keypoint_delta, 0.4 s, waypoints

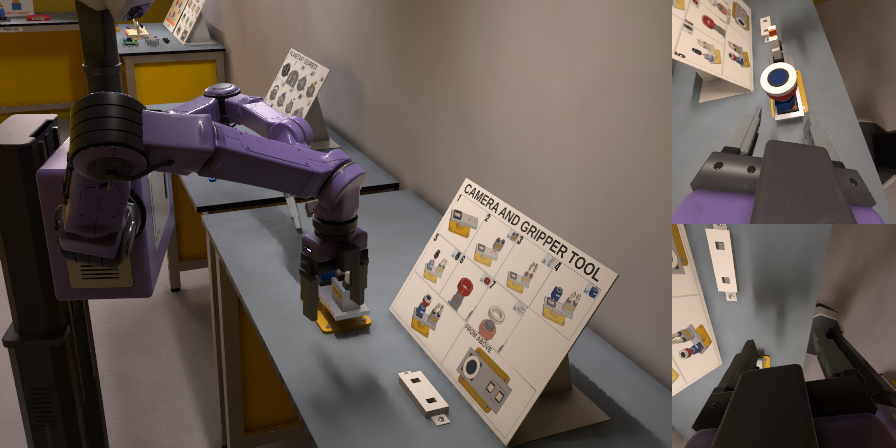R 4 572 993, 0 100 0, -82 0 -57, 80. L -35 576 1336, 27 64 -72, -95 30 -9, 62. Base. Camera 723, 0 40 92, 100 -1 0

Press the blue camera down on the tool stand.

R500500500 L503532488507459468504507511 B500500500
